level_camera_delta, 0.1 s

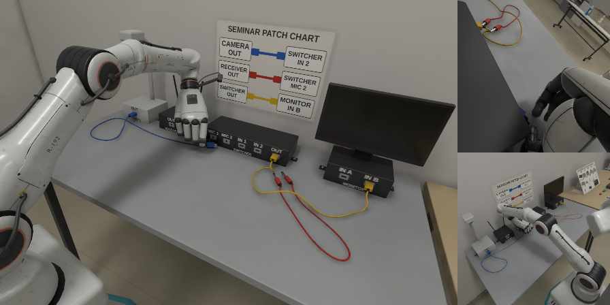R -73 454 809, 7 100 0, 16 -1 -99, 7, tips 24 46 154, 26 85 157, 9 62 105, -14 57 94, -31 55 84. Base. Camera 467, 3 51 86, 100 -6 0

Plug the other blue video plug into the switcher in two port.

R500515501501500500498t500502500i500498499m500500499r500499500l501501500 B500500500
